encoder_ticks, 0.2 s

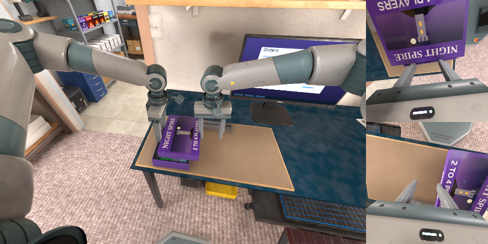R joints 105 14 -109 103 -79 78 80, 549 -24 114, -1 -11 -99, -7 99 -11, 68. L joints 109 38 -117 116 98 -72 -14, 535 196 106, -2 3 -100, -100 -6 2, 75. Torso joints 609. Base. Camera 136 17 587, 70 14 -70, 19 -98 0
3239,2211,806,3215,1147,2938,2963,68,3292,2480,712,3364,3164,1228,1890,75,609,0,0,2048

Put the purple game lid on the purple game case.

3231,2168,812,3196,1152,2923,2984,70,3293,2526,699,3384,3152,1230,1867,75,610,0,0,2048
